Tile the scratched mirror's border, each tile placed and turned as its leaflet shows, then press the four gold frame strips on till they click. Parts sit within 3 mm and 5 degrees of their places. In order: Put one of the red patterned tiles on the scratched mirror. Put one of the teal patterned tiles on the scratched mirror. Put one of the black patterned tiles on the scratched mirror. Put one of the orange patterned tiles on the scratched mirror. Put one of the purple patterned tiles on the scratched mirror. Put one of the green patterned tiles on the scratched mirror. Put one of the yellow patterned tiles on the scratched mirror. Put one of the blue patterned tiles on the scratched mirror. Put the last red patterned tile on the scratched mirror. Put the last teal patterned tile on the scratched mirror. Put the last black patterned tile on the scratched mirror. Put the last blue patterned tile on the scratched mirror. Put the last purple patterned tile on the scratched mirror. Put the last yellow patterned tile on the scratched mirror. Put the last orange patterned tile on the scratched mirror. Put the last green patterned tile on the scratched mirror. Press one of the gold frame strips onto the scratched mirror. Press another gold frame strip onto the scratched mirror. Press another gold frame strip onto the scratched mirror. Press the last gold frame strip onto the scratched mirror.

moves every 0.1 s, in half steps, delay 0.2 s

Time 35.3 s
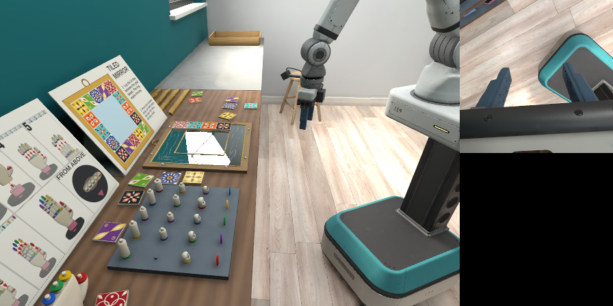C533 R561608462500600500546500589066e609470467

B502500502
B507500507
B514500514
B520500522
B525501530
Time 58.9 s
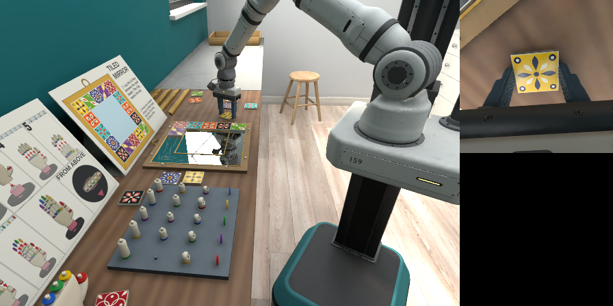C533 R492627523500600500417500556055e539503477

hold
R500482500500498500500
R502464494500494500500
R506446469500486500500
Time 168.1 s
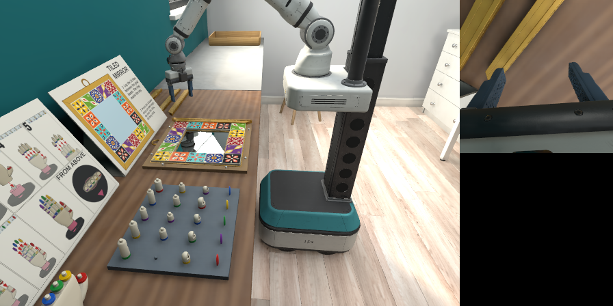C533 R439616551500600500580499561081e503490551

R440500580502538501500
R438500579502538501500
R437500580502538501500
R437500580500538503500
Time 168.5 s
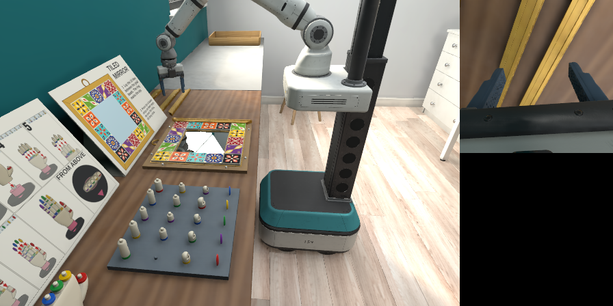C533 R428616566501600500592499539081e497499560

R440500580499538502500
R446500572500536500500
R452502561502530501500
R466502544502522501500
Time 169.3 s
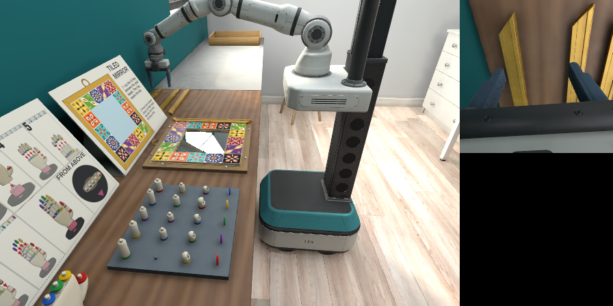C533 R406616594501600500600499493081e489523574

hold
R496500482
R494500462
R492498443
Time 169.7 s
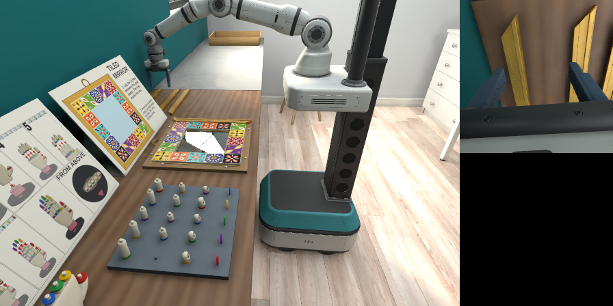C533 R405617595500600500600500491081e489524574

R489498433
R487502426
R488510425
R492522438
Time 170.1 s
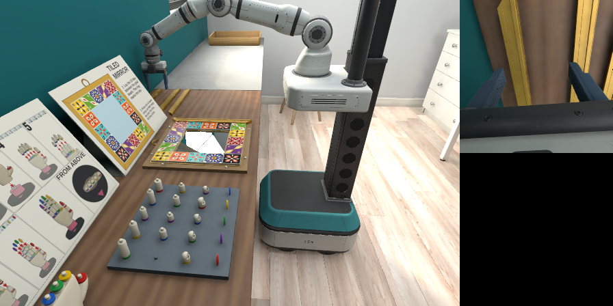C533 R404616584500600501600500491081e488523569

R495532458
R496534479
R498530493
R500520500
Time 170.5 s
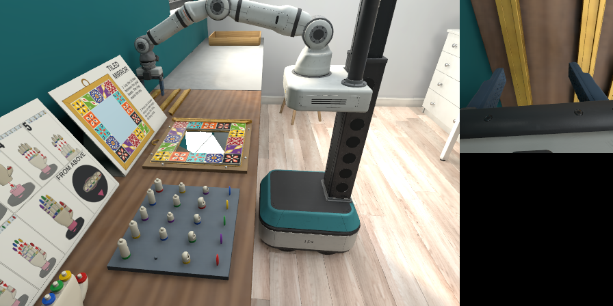C533 R402620572500600501600500491081e487526562

R500510500
hold
R502502501
R502502501500500500460
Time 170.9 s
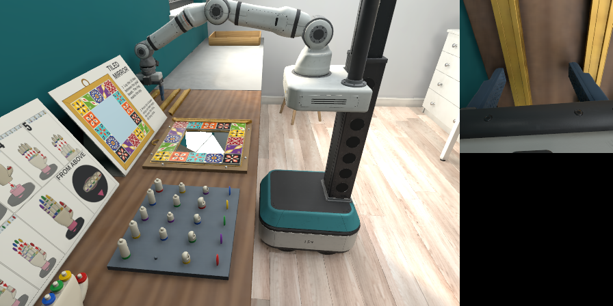C533 R401625571500600501600500491081e486529562

R500500500500500500460
R500498500500500500460
hold
R502500501500500500460
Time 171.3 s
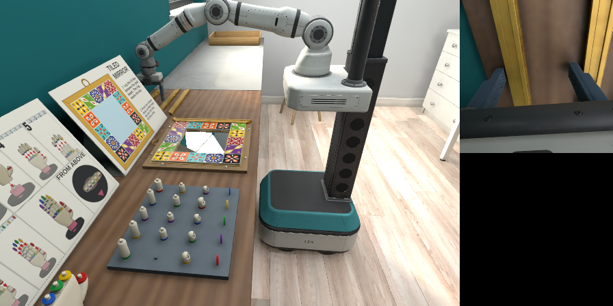C533 R401626571500600501600500491080e486529562

R500500500500500500460
R500500500500500500460
hold
hold
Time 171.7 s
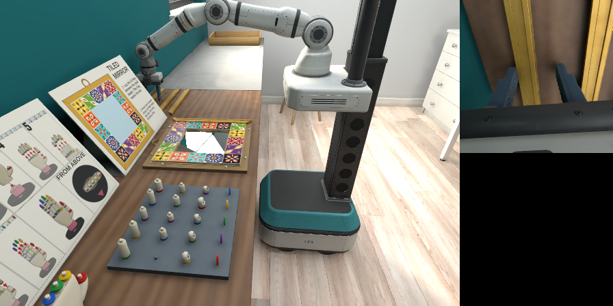C533 R401626571500600501600500491044e486529562

hold
hold
hold
R501480498500498500500
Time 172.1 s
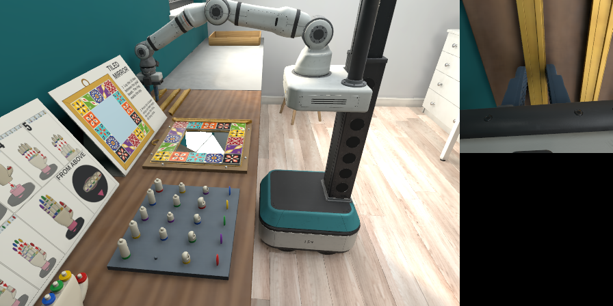C533 R401626571500600501600500491024e486529562

R503458500500494500500
R504438498500480500500
R510432497498468499500
R519430492498462499500
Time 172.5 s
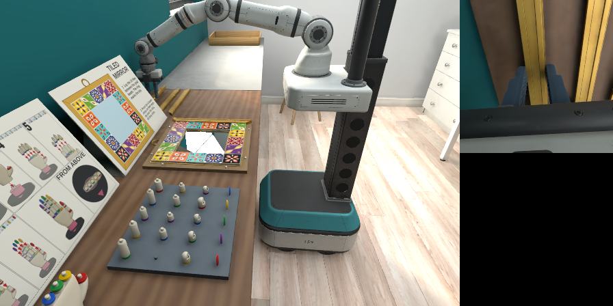C533 R402620571500600501600500495024e486526562

R531432489500462500500
R542440485500460500500
R550450481500460500500
R557460479498460499500
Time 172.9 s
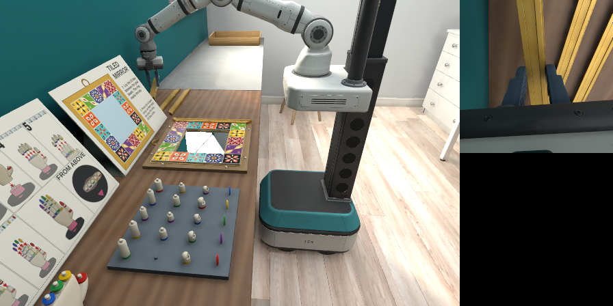C533 R406606569500600500598500522024e490513561

R564468476498462499500
R568476475500462500500
R571484474501460498500
R571490474500460497500
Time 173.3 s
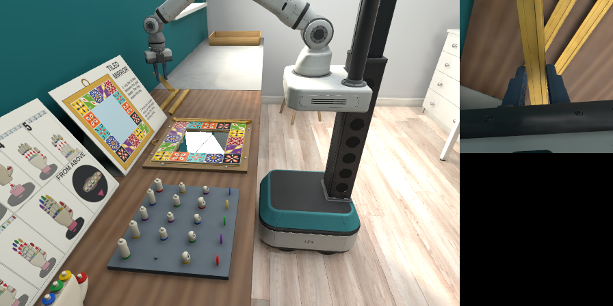C533 R419599564500600500587500549024e498497558

R570494476498460499500
R570496476500462500500
R571498474500462500500
R569498473500460497500
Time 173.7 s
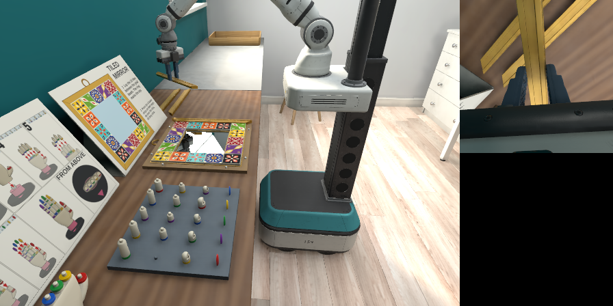C533 R433597559500600500569500572024e507485556

R568498472500460497500
R567498466500460500500
R564500461500462500500
R555500452500462500500
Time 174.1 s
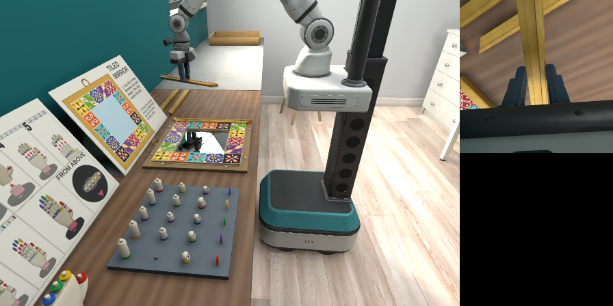C533 R448597553500600500546500589024e515476553

R544500443498460499500
R533498435498460499500
R521498430498462499500
R508498428500462500500
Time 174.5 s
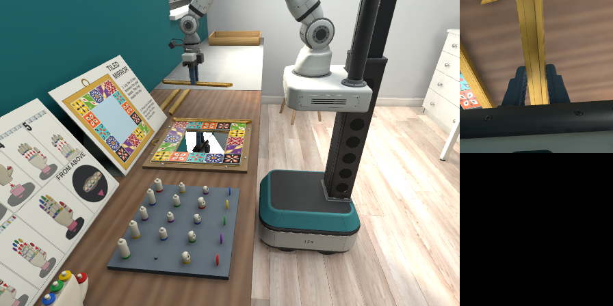C533 R457597544500600500522500597024e521471548

R498500428500460500500
R491500427500460500500
R487500426500460500500
R484500426498460499500
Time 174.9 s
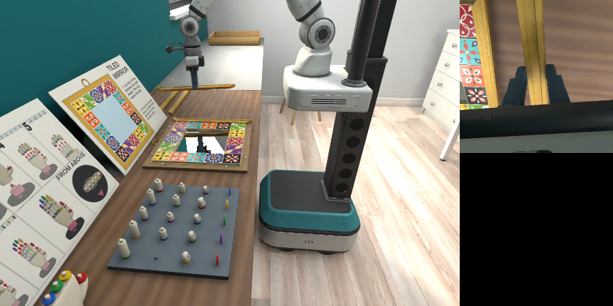C533 R460597527500600500490500600024e523470540

R481500427498460499500
R479500430500462500500
R477500429499462502500
R474498429499462502500
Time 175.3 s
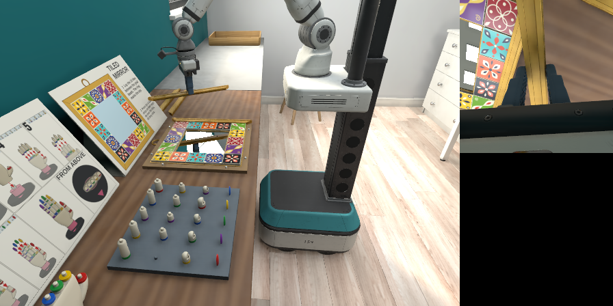C533 R456597512501600500462500592024e520474533

R472500432500460500500
R469500433500460500500
R466500433498460499500
R465500434497462500500
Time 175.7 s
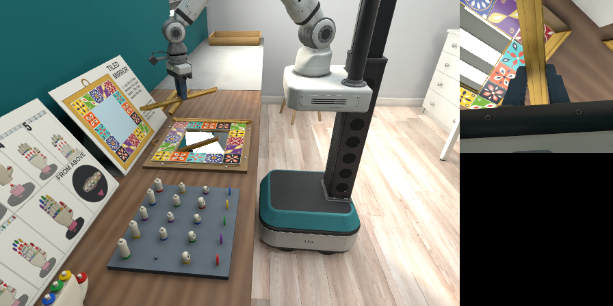C533 R451597497500600501437500578024e517478525

R464502436499462502500
R464508436500460500500
R465514437500460500500
R467526441499460502500
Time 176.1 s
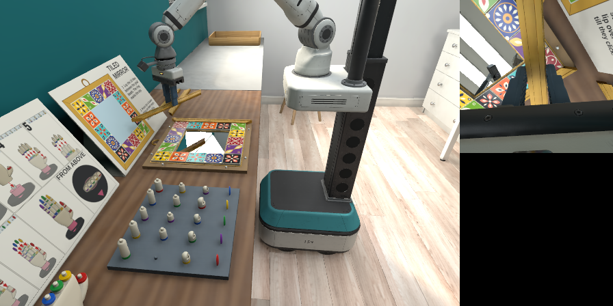C533 R443597484500600500418500557024e513486518

R469536445499462502500
R476550456500462500500
R482560468500462500500
R489560481497466500500
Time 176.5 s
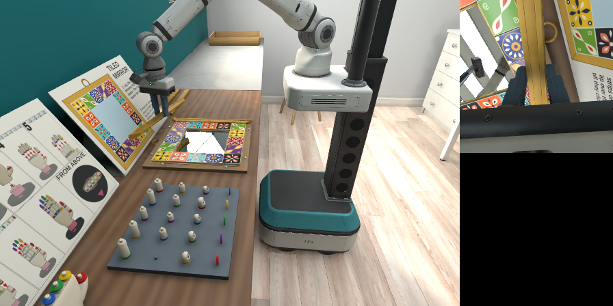C533 R437604472500600500405500531024e508497511

R495556491497474500500
R498544499500486500500
R500528500
R501512498
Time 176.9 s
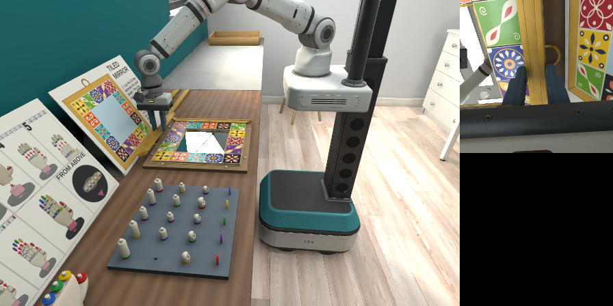C533 R435616468501600500400501510024e503507507

R500502500499500502500
hold
hold
hold
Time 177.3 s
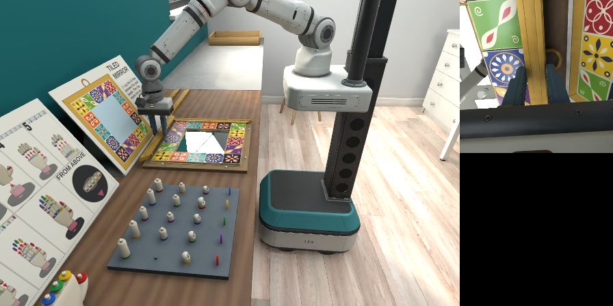C533 R434619468500600500400500509024e503510506

hold
R501504498
R501508498500498500500
R503510500
R503508500
R506506499
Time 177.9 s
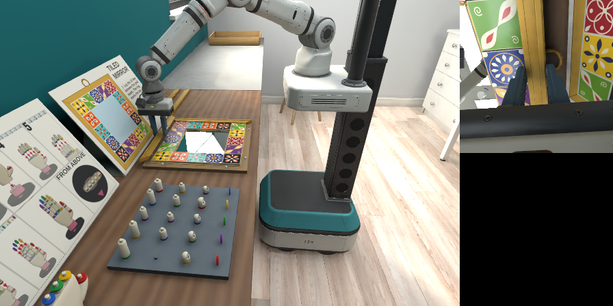C533 R435619468500600500400500509024e502510506

R506504499
R503504500
R502506501
R502510501
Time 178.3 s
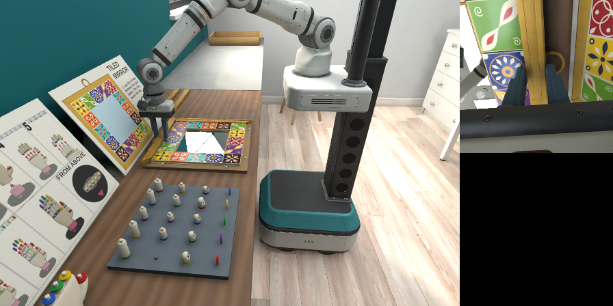C533 R435621468500600500400500508024e502510506

R502510501
R502506501
hold
hold
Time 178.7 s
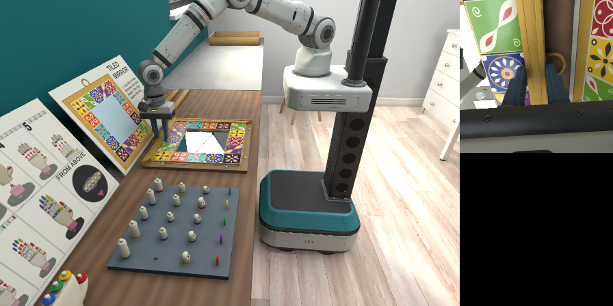C533 R435622468500600500400500508024e502511506

R500514500
R502522501
R502530501
R502538501
R502540501
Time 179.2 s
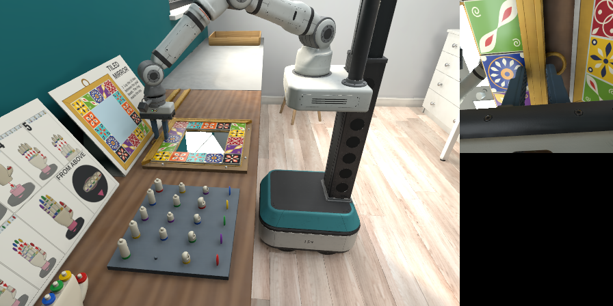C533 R435622468500600500400500508024e502512506

R502544501
hold
hold
R502532501
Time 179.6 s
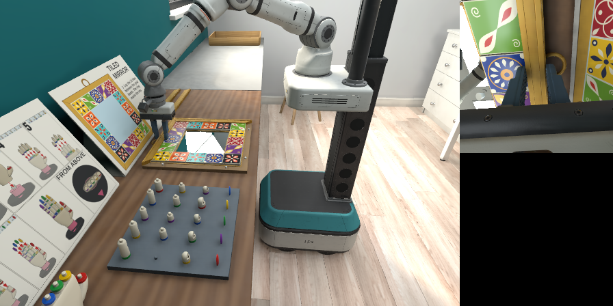C533 R435623468499600499400499508024e502512505

R502520501
R502510501
R502500501
R502496501
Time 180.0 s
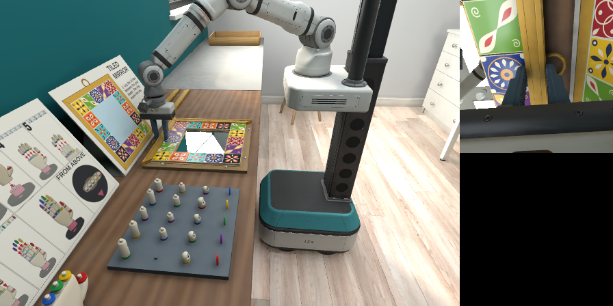C533 R435623468500600499400500508024e502512506

R502494501
R502492501
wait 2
R502496501501500498512
hold
R502498501
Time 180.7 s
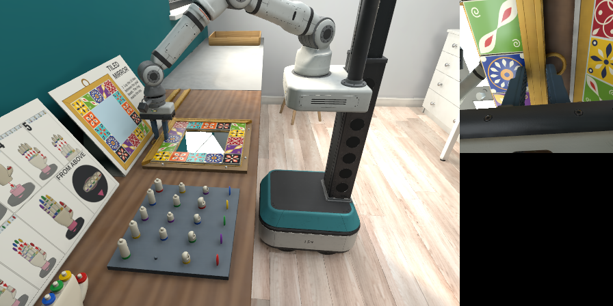C533 R435623468500600500400500508024e502511506

hold
hold
hold
hold
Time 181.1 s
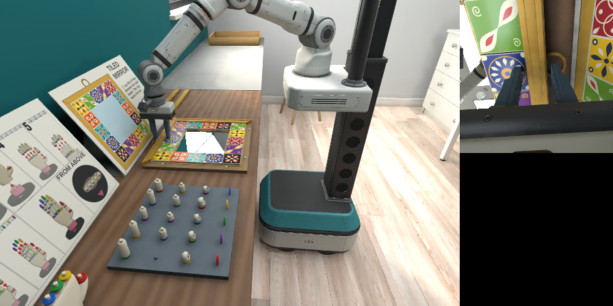C533 R435623468500600500400500508036e502511506

hold
R501480506
R500462516
R502464552
R503480591
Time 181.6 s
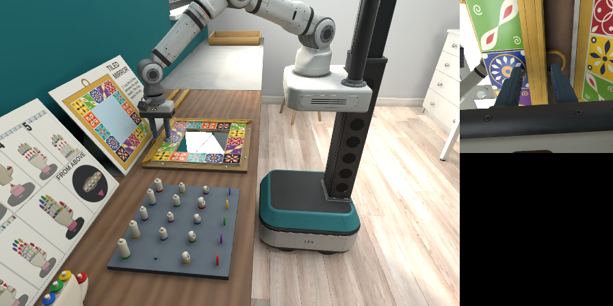C533 R435620468500600500400500508036e502511506

R503492614
R504496618500502500500
R504498618
R502498618
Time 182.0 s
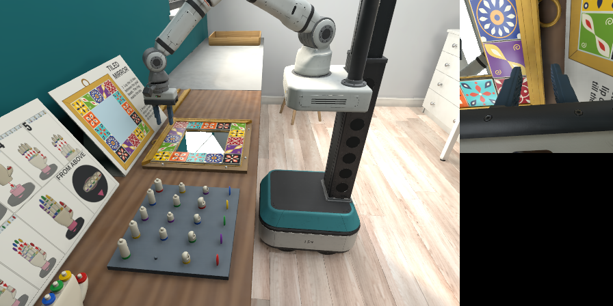C533 R436616487500600500400500508036e503501515

R499498618
R499500618501502498500
R494500618
R486500616
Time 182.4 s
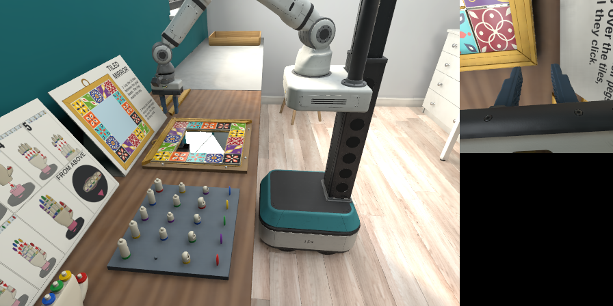C533 R436616512500600500400500509036e502495528

R468500609
R448500596
R430502567
R424502539
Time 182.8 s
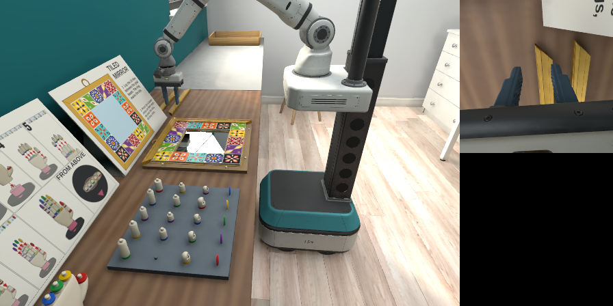C533 R431616536501600500401501510036e500494541

R440502519
R461502510
R483502505
R494502501
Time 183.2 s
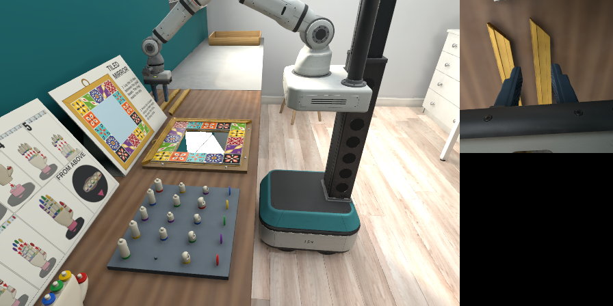C533 R418617544501600500401501510036e494504547

hold
R500498500
hold
hold
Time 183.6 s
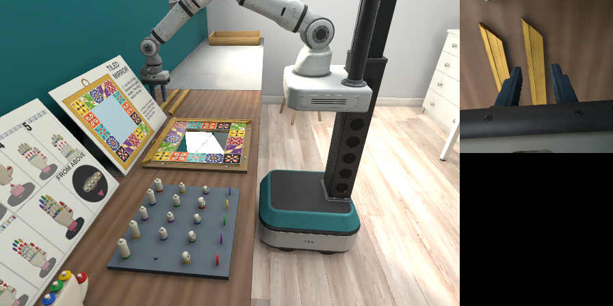C533 R416617544501600500401501510036e493506547

R502500520
R505500539
R507498559
R508500567
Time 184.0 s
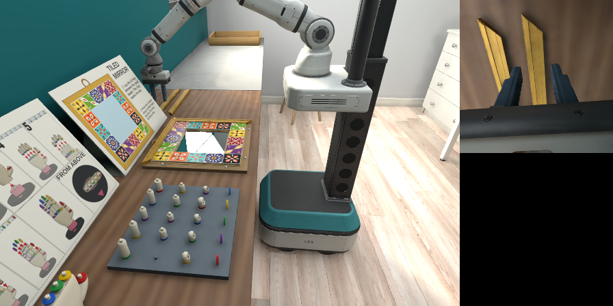C533 R416617547501600500401501510036e493506548

R509502576
R510506579
R508518565
R505532545
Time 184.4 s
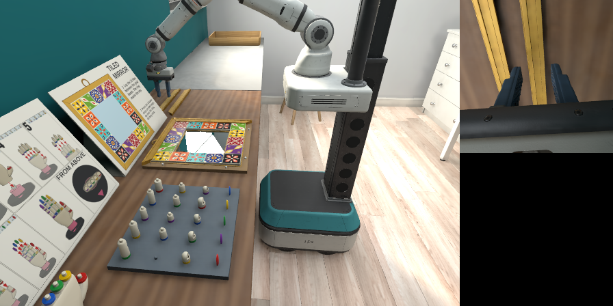C533 R418617559501600500401501510036e494505555

R503536522
R501530508
R500520500
R500512500500500500477
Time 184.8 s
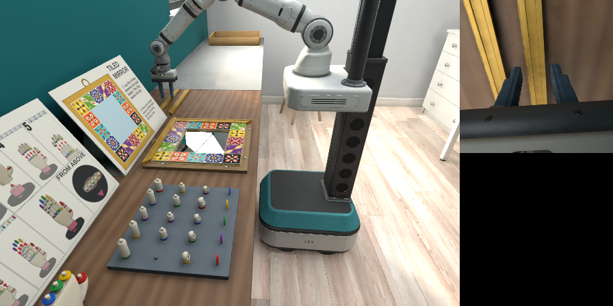C533 R419623569501600500401501510036e493508561

R500504500
hold
R500500500
hold
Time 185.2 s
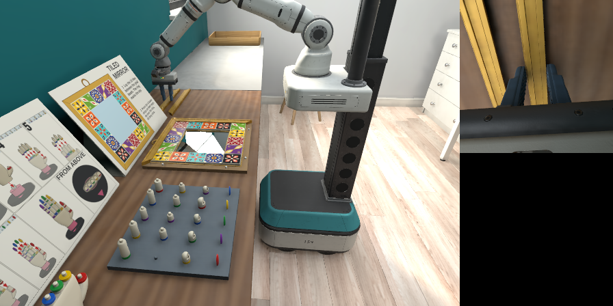C533 R419626569501600500400501510026e492510561

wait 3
R501480498
R506458499
R526438503
R554438502
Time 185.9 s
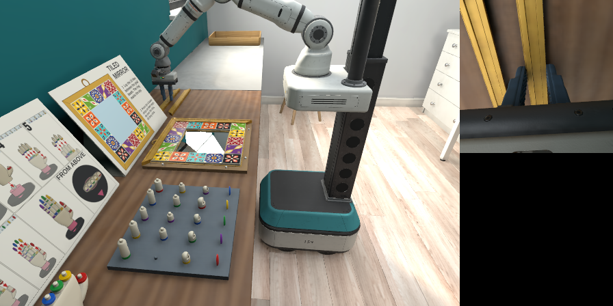C533 R419625569501600500401501510024e492509561

R581458490
R599482471500500500500
R596498446
R584498426
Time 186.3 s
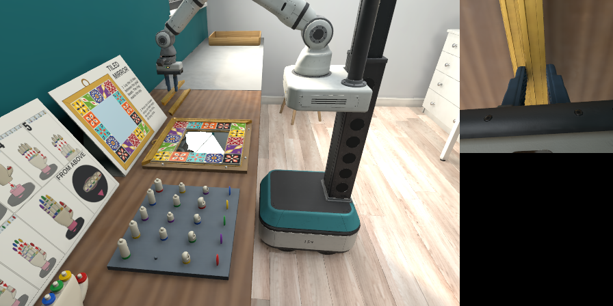C533 R426614569500600500401500510024e500495561

R573498410
R568500406
R567500405
R564498405
